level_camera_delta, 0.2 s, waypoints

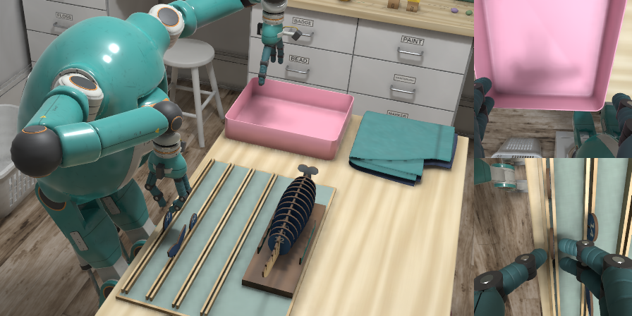R -122 976 1228, 0 100 2, 94 1 -33, 13, tips 0 -15 146, 12 14 146, -12 15 146. L 128 873 1728, 1 100 0, -34 0 -94, 126, tips 0 75 145, 12 -74 147, -12 -74 147. Base. Camera 1062, 2 57 82, 100 -4 0

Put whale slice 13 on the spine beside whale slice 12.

R499504498500500500501t500500500i500500500m500501500 L500500500 B500500500
